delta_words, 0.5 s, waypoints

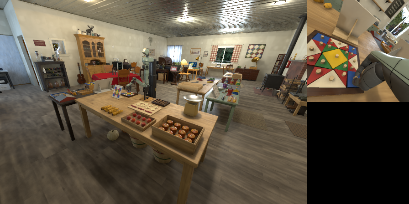R -478 702 2293, -1 100 0, -88 -1 -47, 0, tips 20 42 149, 22 69 150, 8 53 80, -14 50 71. Base. Camera 756, 1 38 92, 100 -3 0

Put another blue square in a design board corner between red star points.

R down 8 near 1 tipaway 0 open 1t501506499i501495499m500499501r500500500 B500500500
